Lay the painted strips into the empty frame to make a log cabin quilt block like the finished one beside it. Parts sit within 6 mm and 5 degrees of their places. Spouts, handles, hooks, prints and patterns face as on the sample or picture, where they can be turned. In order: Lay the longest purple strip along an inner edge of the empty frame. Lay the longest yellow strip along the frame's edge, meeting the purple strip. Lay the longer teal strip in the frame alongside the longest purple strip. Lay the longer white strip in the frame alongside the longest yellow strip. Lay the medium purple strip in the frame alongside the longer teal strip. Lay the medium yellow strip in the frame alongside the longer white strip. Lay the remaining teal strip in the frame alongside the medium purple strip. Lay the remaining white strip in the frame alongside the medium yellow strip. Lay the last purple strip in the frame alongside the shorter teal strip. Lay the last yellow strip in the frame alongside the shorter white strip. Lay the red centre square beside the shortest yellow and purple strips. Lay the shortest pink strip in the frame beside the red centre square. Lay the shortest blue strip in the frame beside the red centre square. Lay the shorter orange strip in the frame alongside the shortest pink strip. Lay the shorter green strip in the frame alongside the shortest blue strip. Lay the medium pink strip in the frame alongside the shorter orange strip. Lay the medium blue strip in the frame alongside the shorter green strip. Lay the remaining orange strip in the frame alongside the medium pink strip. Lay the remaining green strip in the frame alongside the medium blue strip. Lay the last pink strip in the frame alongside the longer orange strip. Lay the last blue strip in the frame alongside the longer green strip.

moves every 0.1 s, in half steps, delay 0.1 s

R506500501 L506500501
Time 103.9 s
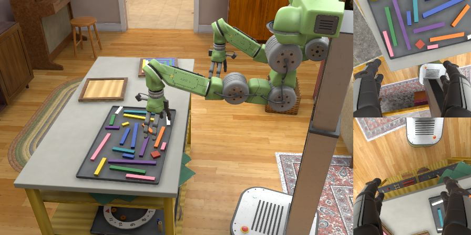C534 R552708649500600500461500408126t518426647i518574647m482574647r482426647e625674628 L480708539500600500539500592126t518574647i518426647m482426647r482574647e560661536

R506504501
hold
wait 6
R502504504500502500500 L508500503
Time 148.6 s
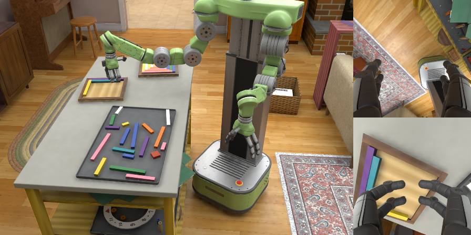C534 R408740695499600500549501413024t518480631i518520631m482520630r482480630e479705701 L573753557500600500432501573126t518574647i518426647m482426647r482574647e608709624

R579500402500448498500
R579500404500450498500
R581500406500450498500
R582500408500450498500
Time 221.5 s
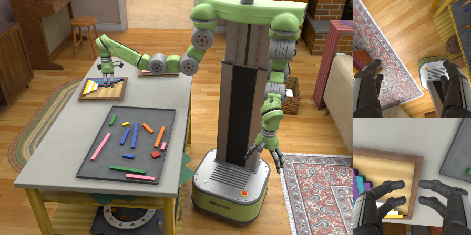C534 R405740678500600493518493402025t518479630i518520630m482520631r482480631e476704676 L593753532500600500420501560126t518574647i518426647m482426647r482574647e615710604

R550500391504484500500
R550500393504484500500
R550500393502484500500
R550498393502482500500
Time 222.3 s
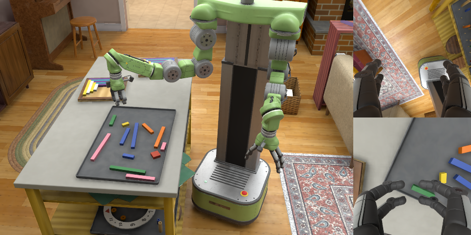C534 R424740633500600498541498409025t518479630i518520630m482520631r482480631e492705657 L593753532500600500420501560126t518574647i518426647m482426647r482574647e615710604

R538498413502486502500
R529498436500490500500
R521498457498494500500
R512498478498496500500
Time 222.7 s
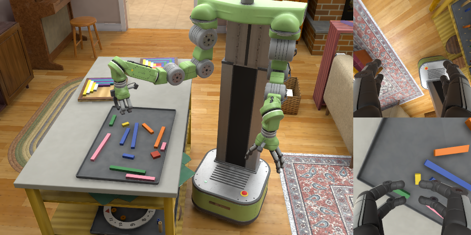C534 R432740615500600500550501413025t518479630i518520630m482520631r482480631e495705649 L593753532500600500420501560126t518574647i518426647m482426647r482574647e615710604

hold
hold
hold
hold
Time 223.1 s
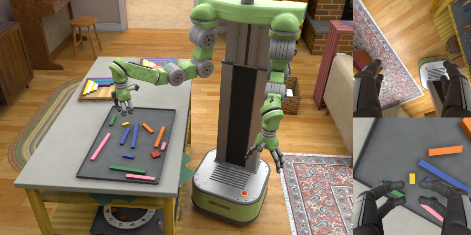C534 R433740612500600500551500414025t518479630i518520630m482520631r482480631e495705648 L593753532500600500420501560126t518574647i518426647m482426647r482574647e615710604

R502520500
R502544500e504526502
R500560500e508526503
R500560500
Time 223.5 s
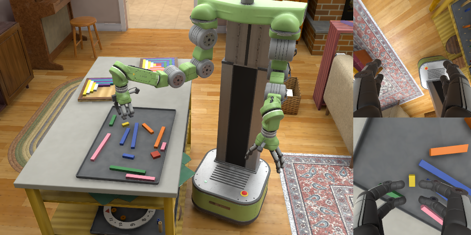C534 R433746612500600500551500414025t518479630i518520630m482520631r482480631e496708648 L593753532500600500420501560126t518574647i518426647m482426647r482574647e615710604

R502552502
R502540502
R502528502
R502520502
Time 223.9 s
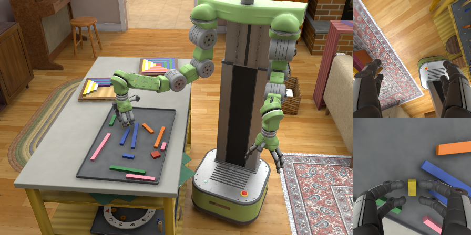C534 R433756612500600500551500414025t518479630i518520630m482520631r482480631e497714649 L593753532500600500420501560126t518574647i518426647m482426647r482574647e615710604

hold
hold
hold
Rt500506500i500495500m500495500r500505500
hold
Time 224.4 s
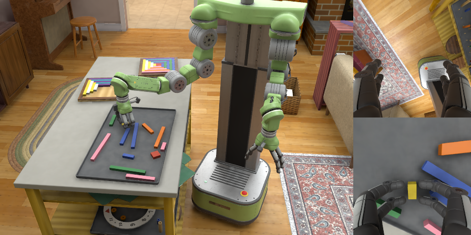C534 R433758612500600500551500414025t518479630i518520630m482520631r482480631e497716649 L593753532500600500420501560126t518574647i518426647m482426647r482574647e615710604

Rm500495500r500505500
Rt500503500i500495500m500495500r500505500
Ri500495500m500495500r500505500
Rt500498500i500499500m500499500r500501500
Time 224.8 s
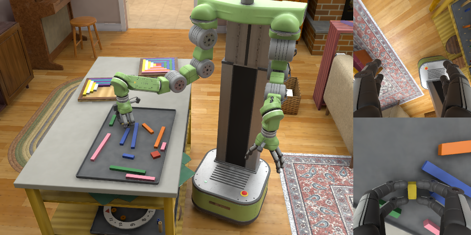C534 R433758612499600500551500414014t518485631i518515631m482515631r482485631e497716649 L593753532500600500420501560126t518574647i518426647m482426647r482574647e615710604

Rt500500499i500497498m500497498r500504498
Rt500501498i500496497m500495496r500506496
R500492500m500495497
R500478500r500505497
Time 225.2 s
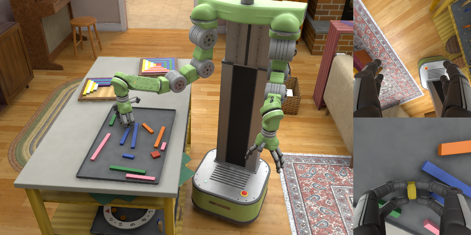C534 R433758612499600500551500414012t518485630i518513630m482514630r482486631e497716649 L593753532500600500420501560126t518574647i518426647m482426647r482574647e615710604

R499458506t500502499i500496498m500495498r500506497
R496442515500496500500i500495498m500494497
R486438534500490500500t500503498m500493496r500507496
R474442555500484500500i500494497m500492496r500508496
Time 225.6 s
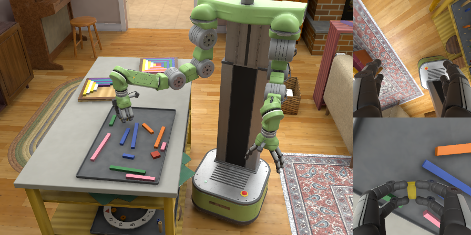C534 R432749614500600499553500415012t518485630i518513630m482514630r482486631e497711649 L593753532500600500420501560126t518574647i518426647m482426647r482574647e615710604

R461452579500476500500
R449464599502468500500
R442478610502464500500t500503499m500493497
R443490613500464500500m500492496
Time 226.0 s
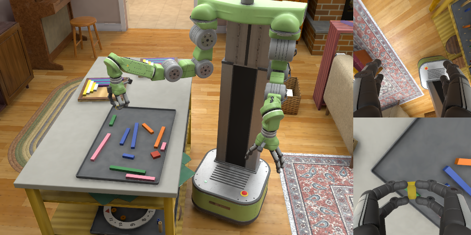C534 R423740631500600500568500427012t518485629i518513630m482514630r482486631e493703655 L593753532500600500420500560126t518574647i518426647m482426647r482574647e615710604

R443498615500464502500
R443498613500464502500t500504498
R443496613502464502500
R443498613502464502500
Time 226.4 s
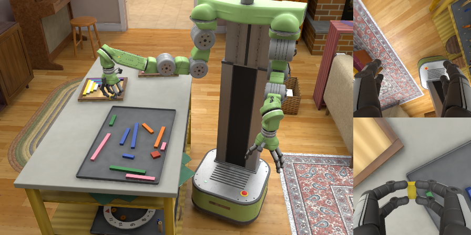C534 R410740655500600499585499447012t518485630i518513630m482514630r482486631e485698663 L593753532500600500420500560126t518574647i518426647m482426647r482574647e615710604

R443498613500464502500
R443498613500464502500e449466548
R443498613500464502500e447464549
R443498613502464504500e446470551
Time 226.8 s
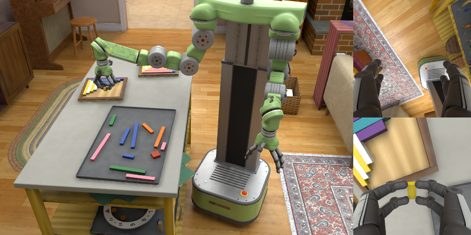C534 R398740678501600499596499470012t518485630i518513630m482514630r482486631e475692673 L593753532500600500420500560126t518574647i518426647m482426647r482574647e615710604

R444498607502466504500
R449496599500468504500
R459494581500474504500
R471496560500482502500
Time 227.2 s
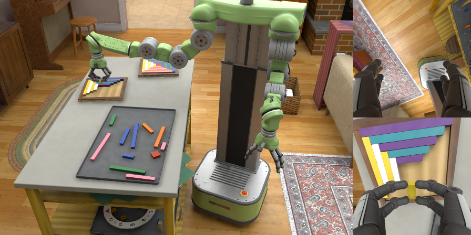C534 R387740700501600499600499494012t518485630i518513630m482514630r482486631e463684684 L593753532500600500420500560126t518574647i518426647m482426647r482574647e615710604

R482496534502490502500
R493498513
hold
R502498500500500502500
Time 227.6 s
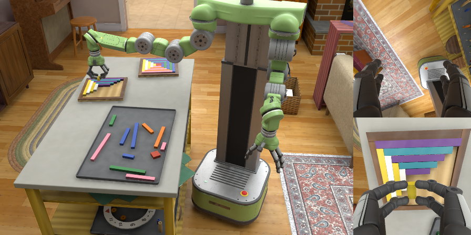C534 R383740707500600500600500501012t518485630i518513630m482514630r482486631e458679688 L593753532500600500420501560126t518574647i518426647m482426647r482574647e615710604

hold
R500508500
R498528496e496528498 Le500498500
R497542494
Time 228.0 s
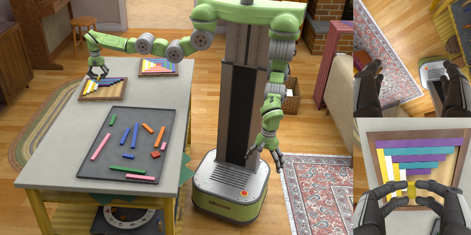C534 R383741706500600500600500501012t518485630i518513630m482514630r482486631e458679688 L593753532500600500420501560126t518574647i518426647m482426647r482574647e615710604

R500548496
R498540498
R502536500
R502524500
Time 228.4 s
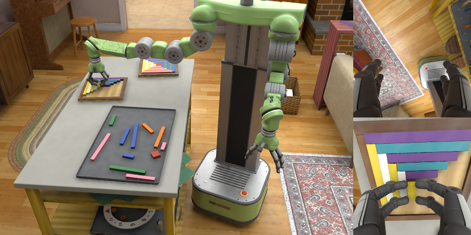C534 R382751706500600500600500501012t518485630i518513630m482514630r482486631e457685688 L593753532500600500420501560126t518574647i518426647m482426647r482574647e615710604

R502518502
R498508504500500502500
R497502506
hold
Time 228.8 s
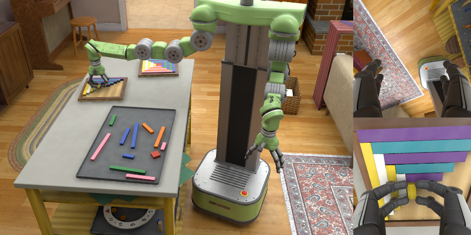C534 R382755706500600500600500501012t518485630i518513630m482514630r482486631e457687688 L593753532500600500420501560126t518574647i518426647m482426647r482574647e615710604

R500496504
hold
Rt500502499i500496499m500495498r500506497
hold
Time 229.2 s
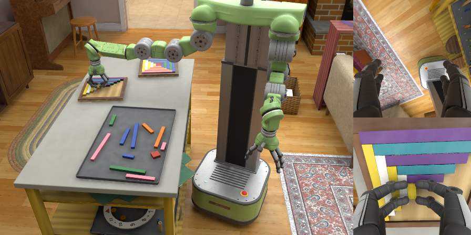C534 R381755707499600500600501501012t518485630i518513630m482514630r482486631e457686689 L593753532500600500420501560126t518574647i518426647m482426647r482574647e615710604

Rt500501499i500498499m500498499r500503498
Rt500499500i500500499m500499500r500500501
Ri500501500m500501500r500499500
Rt500498500i500502500m500502500r500498500
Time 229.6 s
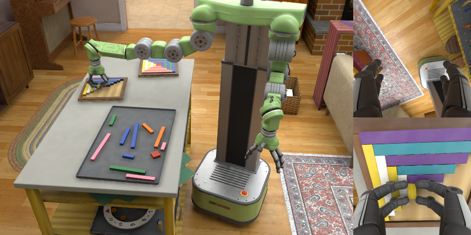C534 R381755707499600500600501501013t518485630i518514630m482514630r482486631e457686689 L593753532500600500420501560126t518574647i518426647m482426647r482574647e615710604

R502490500t500497500i500503500m500503500r500497500
R504478500t500495500i500505500m500505500r500494500
R507464495500502500500
R512456486500504500500t500498501i500504501
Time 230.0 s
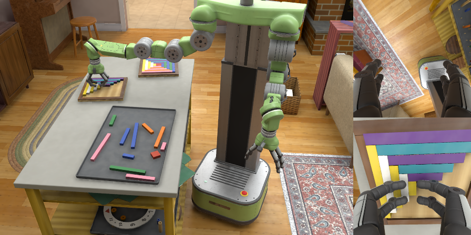C534 R381752706499600500600501500020t518481630i518517630m482518630r482482631e457686689 L593753532500600500420501560126t518574647i518426647m482426647r482574647e615710604

R523452469500506500500m500502500r500499500
R536454447500510500500
R549462424500516500500
R563472402500520498500
